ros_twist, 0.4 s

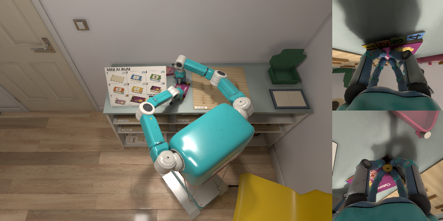R 591 -252 28, -1 -1 -100, -70 -71 1, 21, tips 0 -17 123, 18 0 122, 0 17 123, -17 0 123. L 488 -182 29, 24 -59 -77, 51 76 -42, 12, tips 0 13 123, 13 0 123, 0 -13 123, -12 0 123. Base. Camera -200 444 1327, 42 -29 -86, -59 -81 -1

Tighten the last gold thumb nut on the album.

right_twist: {linear: {x: -0.001, y: -0.001, z: 0.001}, angular: {x: 0.02, y: 0.01, z: 2.12}}
right_gripper: {position: 0.041}
right_thumb: {thumb_x: 0.000, thumb_y: -0.019, thumb_z: 0.002}
right_index: {index_x: 0.018, index_y: 0.000, index_z: 0.004}
right_middle: {middle_x: 0.000, middle_y: 0.021, middle_z: 0.000}
right_ring: {ring_x: -0.024, ring_y: 0.000, ring_z: 0.000}
left_twist: {linear: {x: 0.000, y: 0.000, z: 0.000}, angular: {x: 0.00, y: 0.00, z: 0.00}}
left_gripper: {position: 0.014}
left_thumb: {thumb_x: 0.000, thumb_y: 0.000, thumb_z: 0.000}
left_index: {index_x: 0.000, index_y: 0.000, index_z: 0.000}
left_middle: {middle_x: 0.000, middle_y: 0.000, middle_z: 0.000}
left_ring: {ring_x: 0.000, ring_y: 0.000, ring_z: 0.000}
cmd_vel: {linear: {x: 0.000, y: 0.000}, angular: {z: 0.000}}
